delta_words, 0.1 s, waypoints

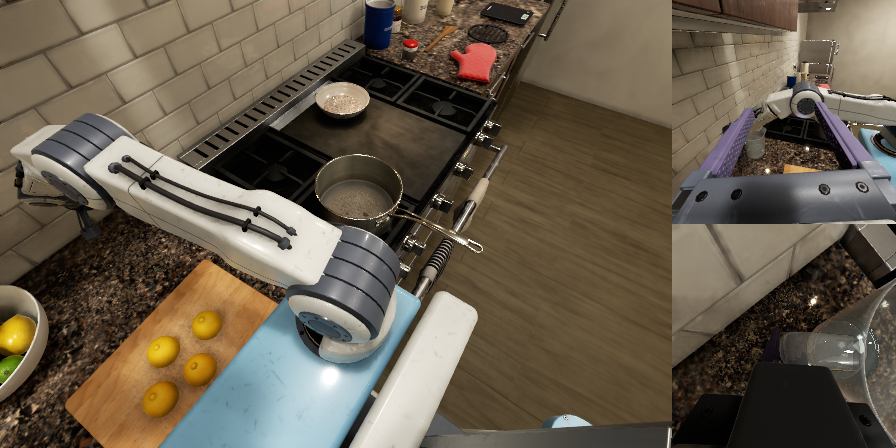R -533 627 495, -5 87 50, 98 -4 18, 10. L -421 189 99, 34 8 94, 94 -11 -33, 80. Camera 678, 0 82 57, 100 0 0

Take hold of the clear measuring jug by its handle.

R right 2 up 9 near 1 tipaway 1 cw 1 close 10 L down 1 cw 1
